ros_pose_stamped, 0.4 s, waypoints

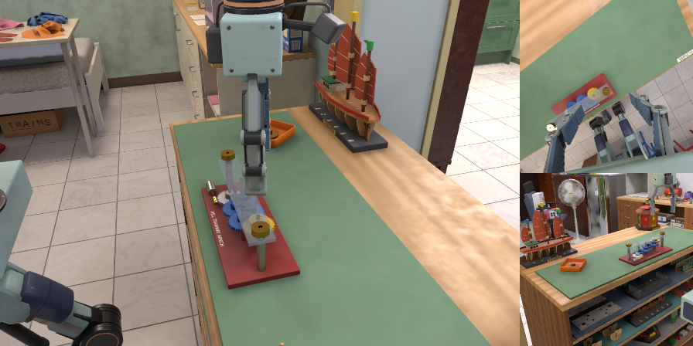R 492 -226 205, 0 0 -100, -32 -95 0, 100. Base. Camera 378 -682 465, 21 83 -51, 97 -26 -2
pose: {position: {x: 0.4921, y: -0.2264, z: 0.2051}, orientation: {x: -0.987, y: 0.161, z: -0.001, w: 0.001}}
gripper: {position: 0.0996}
base: {forward: 0.0000, left: 0.0000, turn_left: 0.000}

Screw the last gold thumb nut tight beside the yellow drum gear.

pose: {position: {x: 0.4924, y: -0.2266, z: 0.2127}, orientation: {x: -0.987, y: 0.160, z: 0.002, w: 0.002}}
gripper: {position: 0.1003}
base: {forward: -0.0002, left: 0.0000, turn_left: 0.000}
